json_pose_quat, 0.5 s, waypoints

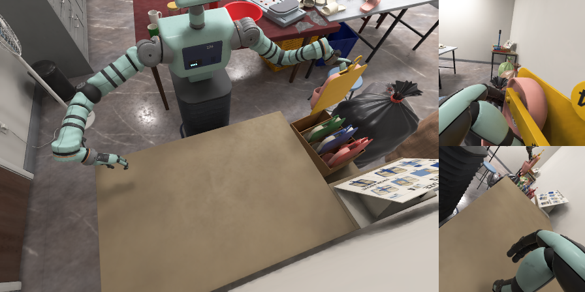R 466 -485 927, 1 1 -100, 25 97 2, 40, tips 12 13 104, 17 66 105, 3 66 106. L 407 634 1034, 79 14 -59, 17 -98 0, 73, tips 13 5 105, 18 -80 105, 4 -82 106. Base. Camera 941 -200 1715, -48 16 -86, 32 95 0
{"right": {"position": [0.466, -0.485, 0.927], "rotation": [0.006, 0.124, 0.992, 0.008], "gripper": 0.040, "thumb": [0.012, 0.013, 0.104], "index": [0.017, 0.066, 0.105], "middle": [0.003, 0.066, 0.106]}, "left": {"position": [0.407, 0.634, 1.034], "rotation": [0.037, -0.888, -0.079, -0.451], "gripper": 0.073, "thumb": [0.013, 0.005, 0.105], "index": [0.018, -0.080, 0.105], "middle": [0.004, -0.082, 0.106]}, "base": [0.000, 0.000, 0.000]}

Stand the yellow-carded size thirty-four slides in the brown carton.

{"right": {"index": [0.018, 0.065, 0.105], "middle": [0.003, 0.066, 0.105]}, "left": {"position": [0.406, 0.632, 0.835], "rotation": [0.034, -0.886, -0.075, -0.456], "gripper": 0.058, "thumb": [0.015, -0.023, 0.107], "index": [0.017, -0.059, 0.106], "middle": [0.004, -0.069, 0.104]}}
